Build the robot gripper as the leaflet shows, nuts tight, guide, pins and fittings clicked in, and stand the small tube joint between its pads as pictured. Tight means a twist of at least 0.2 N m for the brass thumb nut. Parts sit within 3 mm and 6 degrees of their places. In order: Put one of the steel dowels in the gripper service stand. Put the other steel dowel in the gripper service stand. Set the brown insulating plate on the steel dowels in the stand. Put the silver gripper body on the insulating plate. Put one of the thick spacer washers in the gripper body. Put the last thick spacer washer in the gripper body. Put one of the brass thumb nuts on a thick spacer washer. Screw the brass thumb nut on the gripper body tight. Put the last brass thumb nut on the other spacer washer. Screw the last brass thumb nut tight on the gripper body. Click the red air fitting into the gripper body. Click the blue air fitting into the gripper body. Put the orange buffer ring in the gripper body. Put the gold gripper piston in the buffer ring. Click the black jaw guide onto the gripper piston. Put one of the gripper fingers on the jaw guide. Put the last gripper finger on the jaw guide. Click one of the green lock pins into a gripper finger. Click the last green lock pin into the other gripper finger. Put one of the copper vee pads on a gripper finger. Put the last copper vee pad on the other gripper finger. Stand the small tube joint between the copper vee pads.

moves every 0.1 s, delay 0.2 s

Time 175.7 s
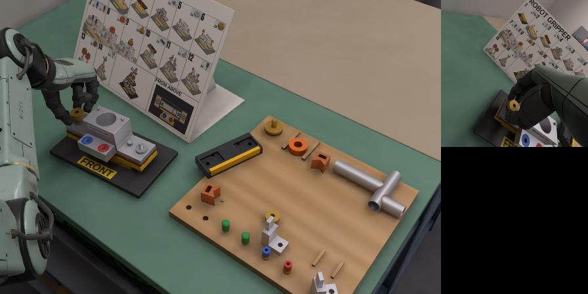C548 R416685447501600500548500588030t519531649i531577650m509583650r487551569e424637335

Rr500500505
hold
Ri500499500r500500502
hold
hold
R500501506500500501500
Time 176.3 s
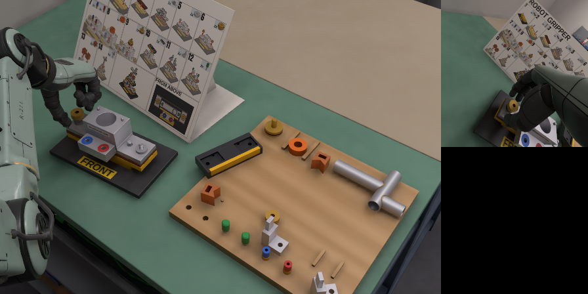C548 R416685447501600500548500588041t519526649i531586650m508586650r487549579e424637335

R500501512
R499500514
R498500515
R501500515t501502500
R505499515
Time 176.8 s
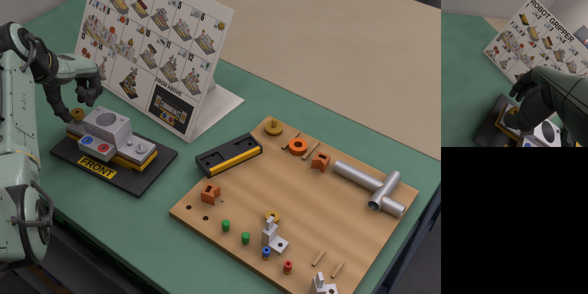C548 R416685452500600499548500588042t519524649i531586650m508586650r487549579e424635339

R510500513t500505499
R515500508t499506499
R518500500t497505499
R517500493t494503499
R513500486t491500500
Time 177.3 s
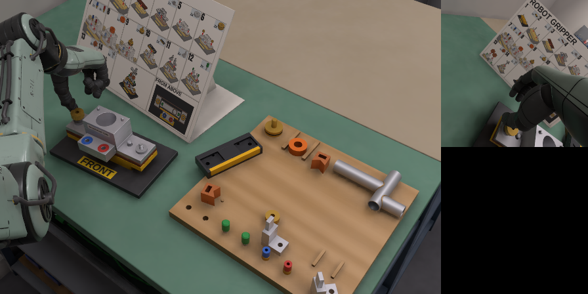C548 R420685458500600500548500588040t526527649i531586650m508586650r487549579e425631345

R507502482t491495501
R498503481t492490502
R490503483t496487502
R484503490t500485502
R481502498t504488502
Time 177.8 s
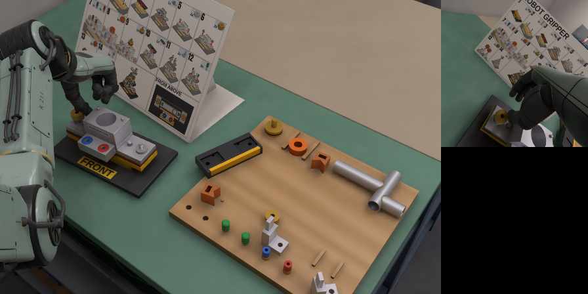C548 R424684452500600500548500588032t514535647i531586650m508586650r487549579e427635339

R483501506t507493501
R488500512t507498501
R496500515t505501500
R503499515t503504500
R510500511t501506499
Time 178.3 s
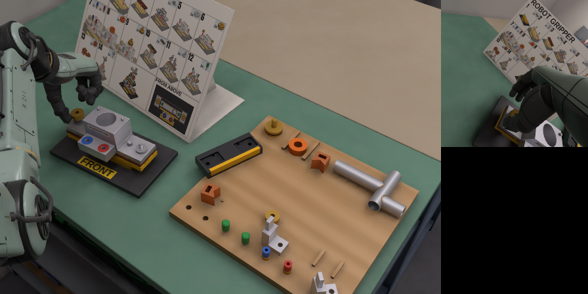C548 R416685453500600500548500588047t519520649i531586650m508586650r487549579e424634340

R514500507t499507499
R517500500t497508499
R517501493t494505499
R514501487t490504499
R509501482t488498500
